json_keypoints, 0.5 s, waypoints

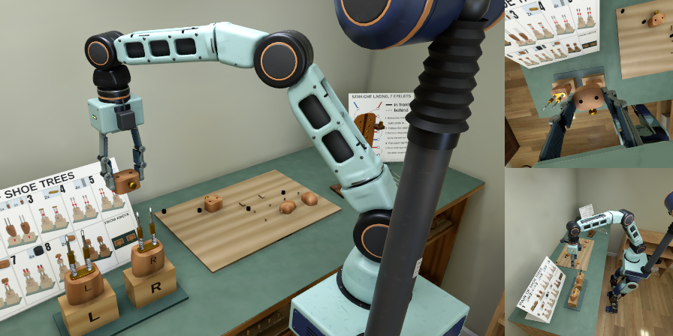R 509 314 350, 0 0 -100, 10 -100 0, 58. Base. Camera -309 594 811, 69 -55 -47, -61 -79 3
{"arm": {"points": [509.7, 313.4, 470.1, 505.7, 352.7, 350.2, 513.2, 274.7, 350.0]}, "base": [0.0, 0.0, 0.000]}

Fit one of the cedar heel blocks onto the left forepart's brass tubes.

{"arm": {"points": [481.5, 449.2, 460.9, 480.1, 484.1, 341.1, 480.3, 415.6, 340.7]}}
